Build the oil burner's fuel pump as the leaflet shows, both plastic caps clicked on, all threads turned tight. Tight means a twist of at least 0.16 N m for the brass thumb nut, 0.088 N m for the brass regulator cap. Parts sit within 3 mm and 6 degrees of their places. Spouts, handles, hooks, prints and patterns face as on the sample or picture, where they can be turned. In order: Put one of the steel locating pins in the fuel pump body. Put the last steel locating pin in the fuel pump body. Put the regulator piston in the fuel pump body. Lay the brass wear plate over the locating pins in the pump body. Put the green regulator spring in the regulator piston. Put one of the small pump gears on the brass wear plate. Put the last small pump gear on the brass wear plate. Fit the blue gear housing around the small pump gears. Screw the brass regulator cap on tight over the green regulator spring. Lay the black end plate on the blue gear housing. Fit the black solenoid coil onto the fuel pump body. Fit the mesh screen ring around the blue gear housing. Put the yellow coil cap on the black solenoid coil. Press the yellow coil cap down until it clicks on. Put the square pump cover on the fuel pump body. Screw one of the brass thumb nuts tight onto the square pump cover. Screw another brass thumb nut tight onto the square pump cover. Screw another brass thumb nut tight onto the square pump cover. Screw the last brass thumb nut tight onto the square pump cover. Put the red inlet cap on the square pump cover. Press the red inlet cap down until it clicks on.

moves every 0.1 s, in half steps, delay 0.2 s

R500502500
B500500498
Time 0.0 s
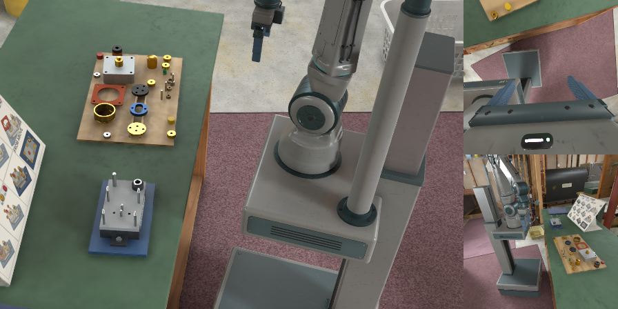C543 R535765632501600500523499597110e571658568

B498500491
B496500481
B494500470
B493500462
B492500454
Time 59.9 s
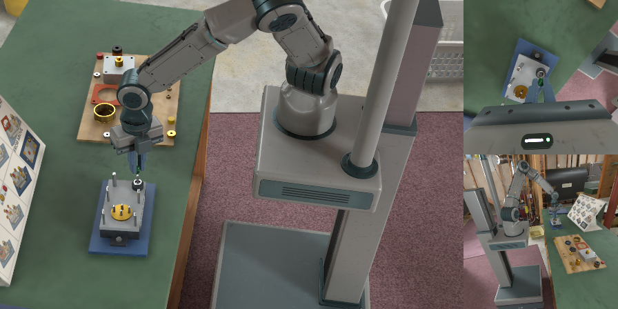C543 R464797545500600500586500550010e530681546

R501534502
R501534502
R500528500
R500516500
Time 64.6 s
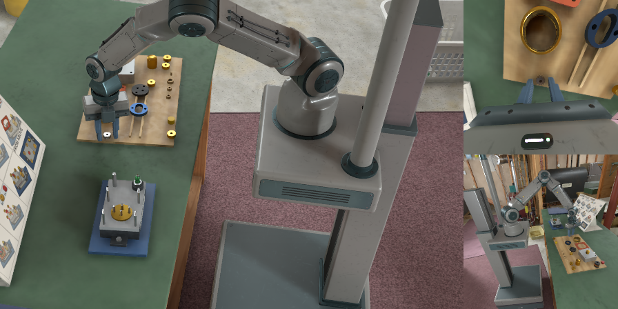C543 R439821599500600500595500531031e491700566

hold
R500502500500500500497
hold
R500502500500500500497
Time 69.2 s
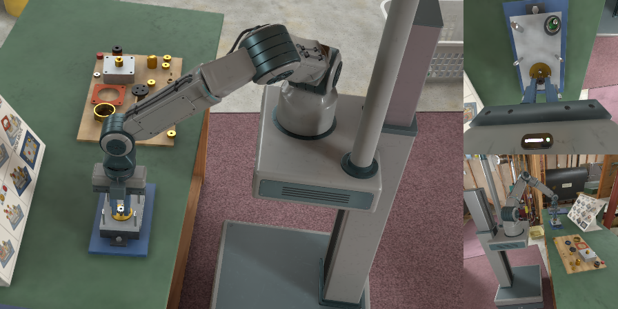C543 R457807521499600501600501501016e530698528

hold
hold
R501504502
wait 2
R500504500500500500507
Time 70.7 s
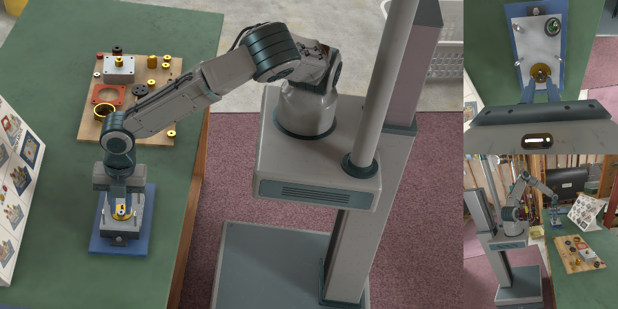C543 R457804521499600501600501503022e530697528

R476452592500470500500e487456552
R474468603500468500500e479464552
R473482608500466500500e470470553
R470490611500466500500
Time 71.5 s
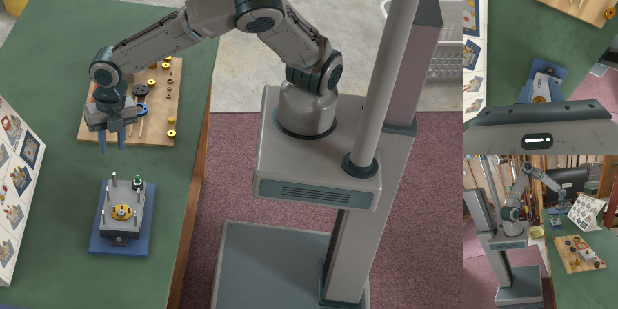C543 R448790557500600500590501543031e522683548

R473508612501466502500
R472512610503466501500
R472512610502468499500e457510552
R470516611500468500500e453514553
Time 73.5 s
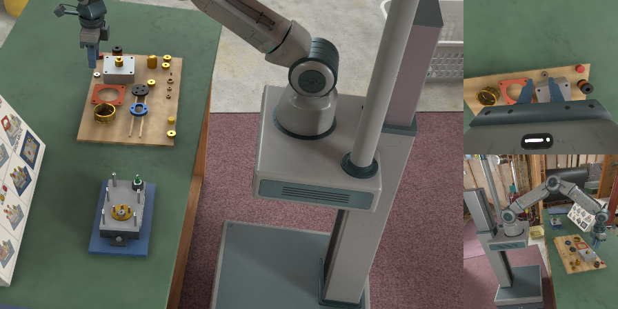C543 R421809662500600500503500600031e482708614

R499506503
hold
hold
hold
R503512497500498500500
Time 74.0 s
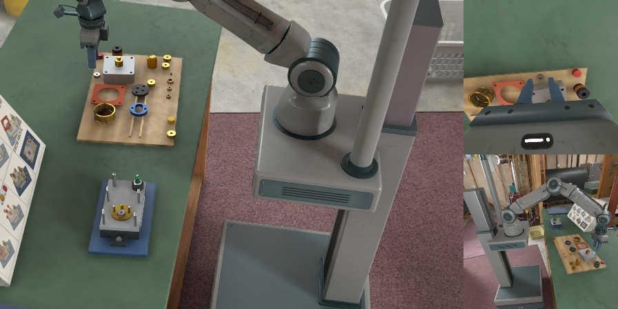C543 R421810664500600500500500600031e482710617

R505524496
R504540499
R501548502
R500544500
R500530500
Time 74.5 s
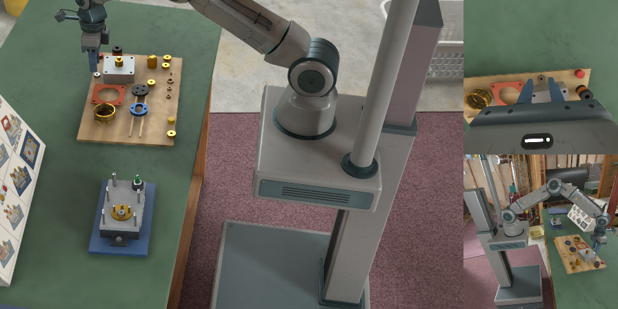C543 R421814664500600500499500600031e481712617

R500518500
R500510500
hold
hold
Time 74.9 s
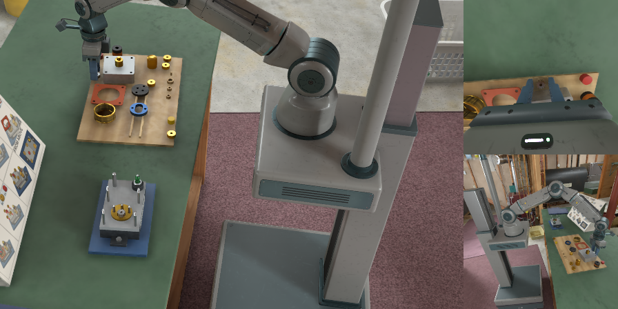C543 R421821664500600500499500600031e479715618

R500502500
hold
R500502500500500500497
hold
R500502500500500500497
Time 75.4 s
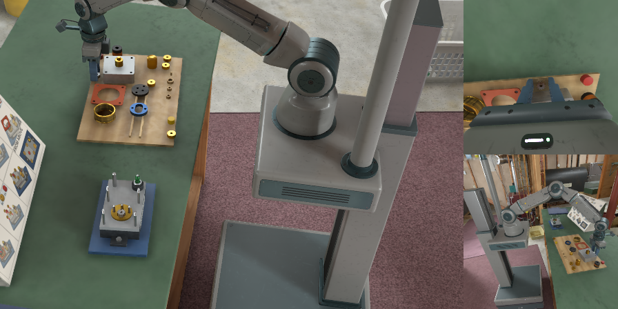C543 R421821664500600500499500600028e479715618

hold
R500502500500500500497
hold
R500502500500500500497
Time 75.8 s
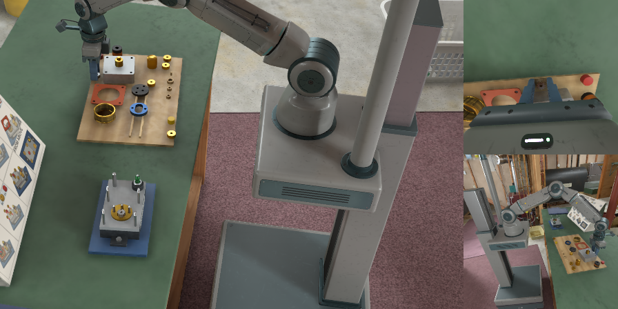C543 R421821664500600500499500600022e479715618

hold
R500502500500500500497
hold
R500502500500500500497
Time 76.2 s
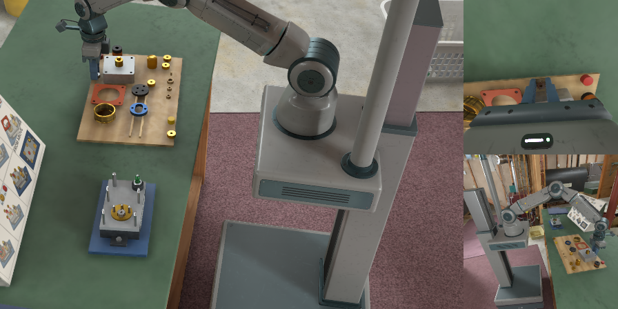C543 R421821664500600500499500600016e479715618

hold
R500500500
R500488500
R500474500
R502454499
R503442497e513464483
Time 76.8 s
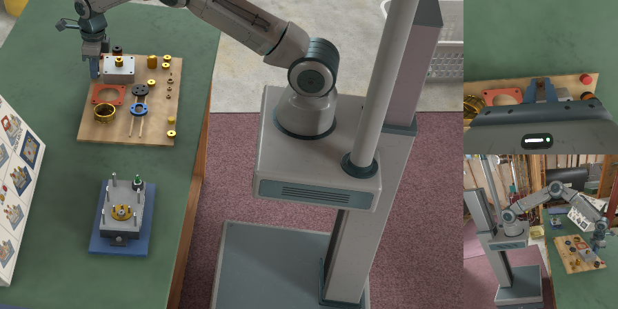C543 R421820664500600500499500600016e480715618

R505442479500508500500e514458469
R512454455500518500500
R520462427500526500500
R525462406500532500500
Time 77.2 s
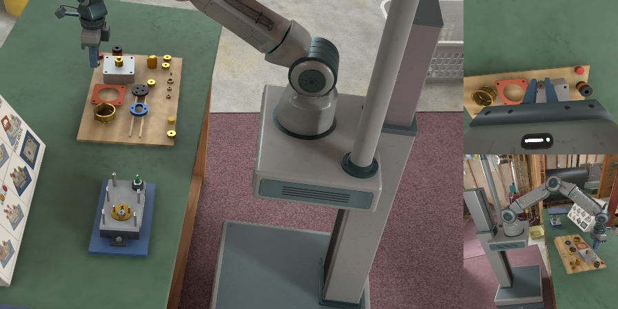C543 R422809661500600500503500600016e482708614

R529464392499534498500
R529468392499536498500
R531472391499536498500
R530474389500536500500
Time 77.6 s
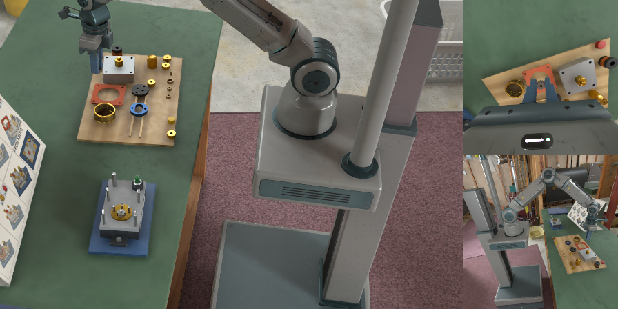C543 R427801642500600500525500597016e487697601

R529476387500536500500e544464420
R530480389499536498500e544470422
R530482389499536498500e546472428
R530482389500534500500e550472433
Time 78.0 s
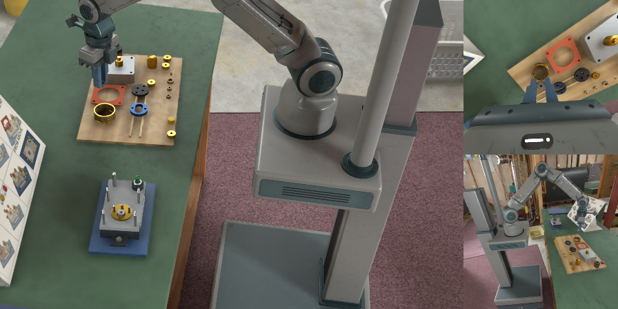C543 R433795619499600501549500587016e496688585

R532484388498534501500e551476435
R531486387498536501500
R529488387499536498500
R529490387499536498500
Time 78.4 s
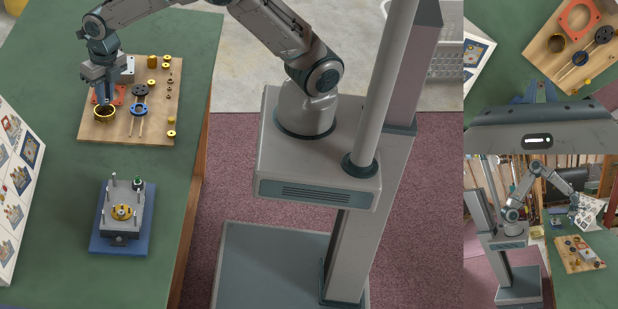C543 R439791597499600500569501573016e505683571

R529492387500536500500
R532494388500536500500
R531498387500534500500
R531502387499536498500e547508441
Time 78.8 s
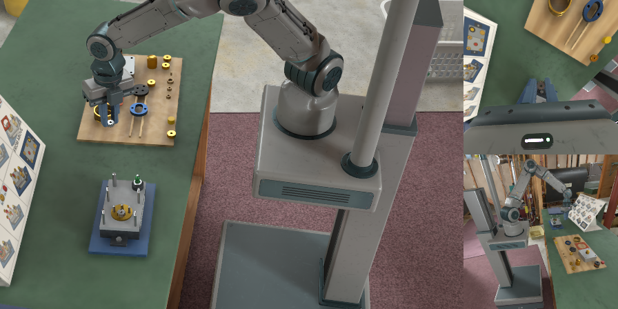C543 R445789574499600500585501553016e515681559

R529508387499536498500e544516439
R529512387500536500500e543520442
R528522390500536500500e539524443
R528532396500534500500
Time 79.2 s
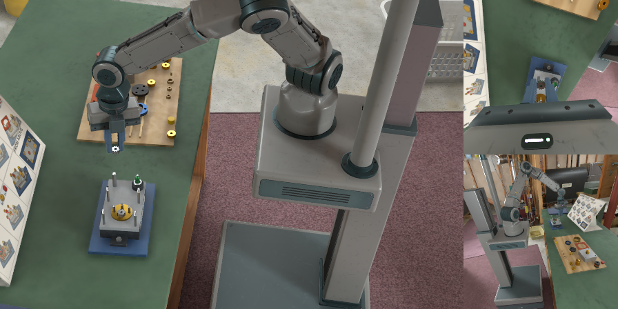C543 R451789550500600501595500530016e524683547

R522546415500530500500
R518550438500526500500
R510546464498518501500
R505536483498512501500
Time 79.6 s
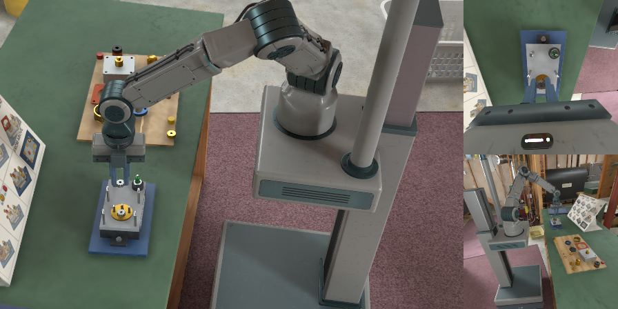C543 R456796531499600501600501508016e530689535

R501524497
R500514500500504500500
hold
hold
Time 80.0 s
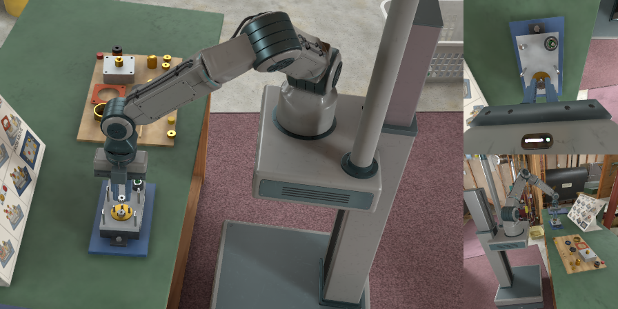C543 R457802528499600501600501500016e530694531

hold
R501508502
R501516502500498500500
R499518503
R498514501
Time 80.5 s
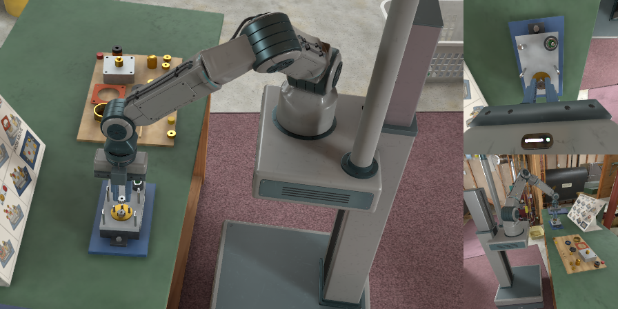C543 R457803528499600501600501499016e530694531

R500516500
R500518500
R500520500
R500520500
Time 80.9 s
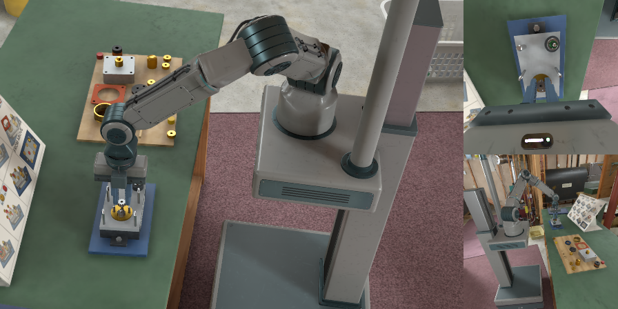C543 R457806528499600501600501500016e528695530

hold
hold
hold
R500502500500500500507
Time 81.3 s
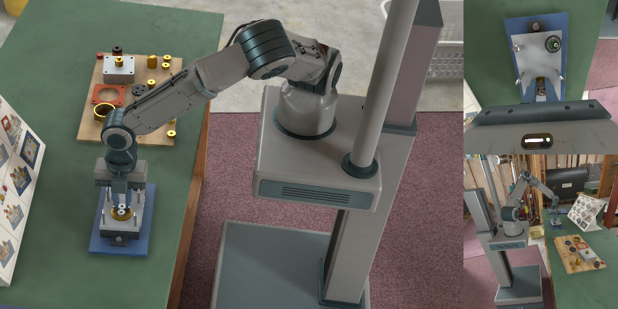C543 R457809528499600501600501500016e527697530

hold
hold
R501502502
R501500502
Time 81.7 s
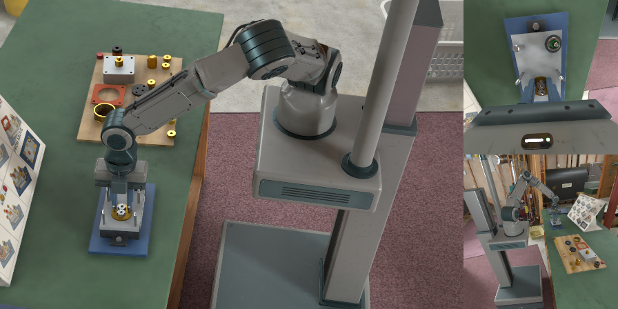C543 R457809528499600501600501500023e527697530

R500488500
R500474500
R500452500
R501440504500498500500e524468515
R499448522500492500500e518466521
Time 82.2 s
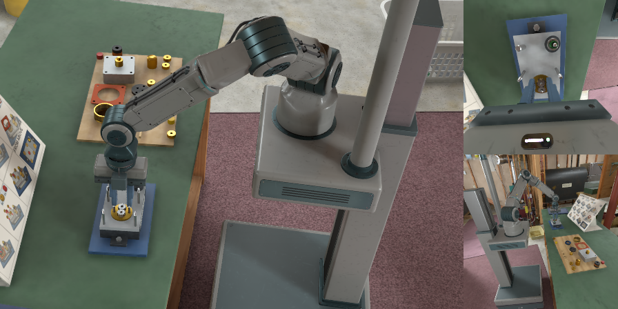C543 R457807528499600501600501500023e528696530

R499466545500482500539e505466530
R498484577500472500500e491462546
R499492603500466500500e482460556
R500500617499462498500e474464563
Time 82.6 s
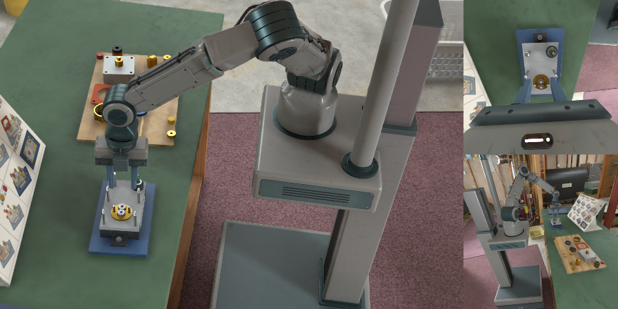C543 R457796533499600501600501509053e531689535

R499504620499460498500e470468564
R500508617500460500500
R500510617500460500500
R499514620500460500500
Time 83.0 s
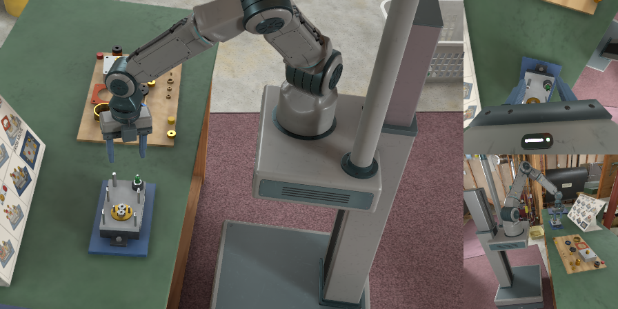C543 R457796557500600500594500535062e526682547

R497514620500460500500
R499516620502460499500
R500516617502460499500
R500520617500460500500e464500564
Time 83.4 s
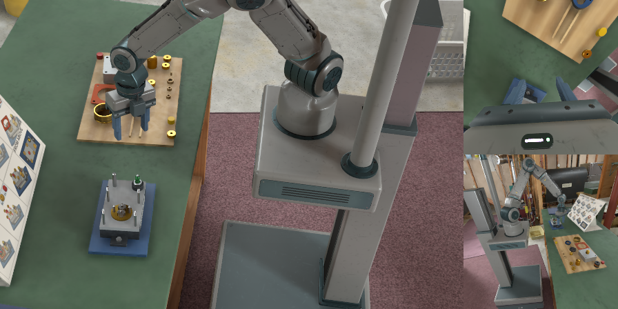C543 R457798581500600500580500559062e518679560

R500522617500458500500
R497524616500458500500
R498526611503460501500
R499526598501466502500
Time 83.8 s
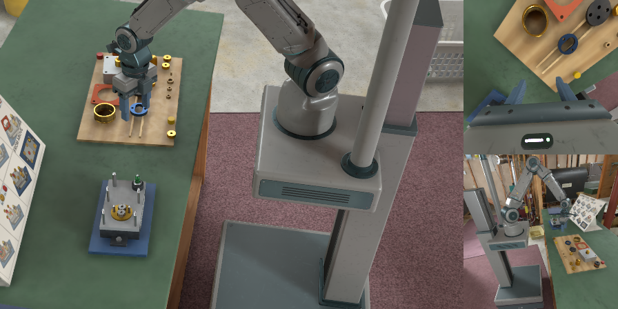C543 R457802605500600500560500580062e510679574

R501526578500472500500
R500522553500480500500
R499520532502488499500
R499514515502494499500
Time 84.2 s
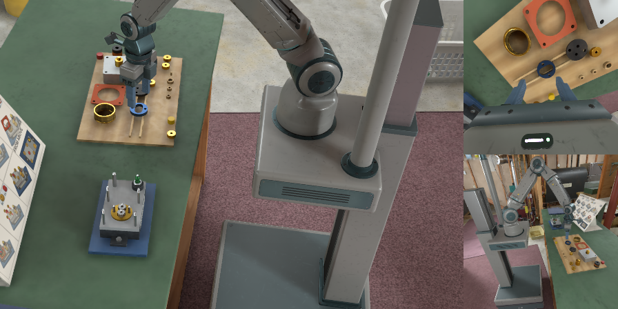C543 R457807623500600500541500591062e503681588

hold
R498506501
hold
hold
